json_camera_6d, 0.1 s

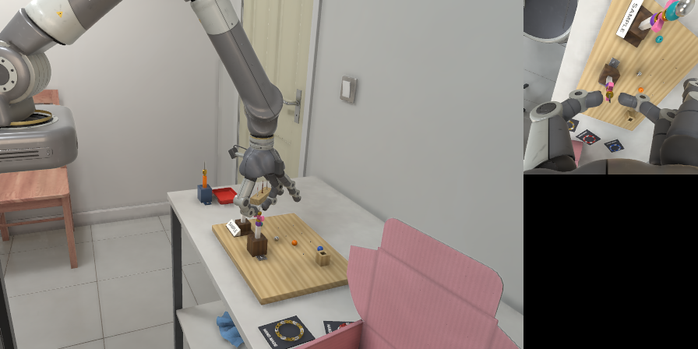R -5 94 1070, -3 93 37, 66 -26 71, 23, tips 0 -24 158, 30 120 160, 0 22 160, -30 120 161. Base. Camera 602, 5 -94 -35
{"arm": {"position": [-0.005, 0.094, 1.070], "rotation": [-0.752, -0.265, 0.603, 0.658, -0.261, 0.706], "gripper": 0.023, "thumb": [0.000, -0.024, 0.158], "index": [0.030, 0.120, 0.160], "middle": [0.000, 0.022, 0.160], "ring": [-0.030, 0.120, 0.161]}, "base": [0.000, 0.000, 0.000]}

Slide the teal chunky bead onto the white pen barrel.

{"arm": {"position": [-0.005, 0.088, 1.068], "rotation": [-0.764, -0.261, 0.591, 0.645, -0.266, 0.717], "gripper": 0.024, "thumb": [0.000, -0.025, 0.158], "index": [0.030, 0.124, 0.158], "middle": [0.000, 0.022, 0.160], "ring": [-0.030, 0.125, 0.157]}, "base": [0.000, 0.000, 0.000]}
